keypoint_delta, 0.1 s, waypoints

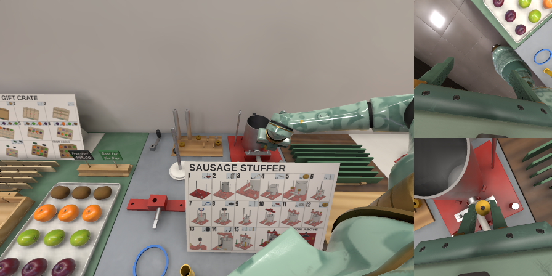R 256 514 490, 12 89 43, 97 -1 -25, 27. L -511 282 -79, 0 100 1, 87 0 49, 110. Base. Camera 625, 0 69 72, 100 0 0

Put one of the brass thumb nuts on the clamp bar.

R511507502528496498475497511 L500500501499501499499499498 B500500500
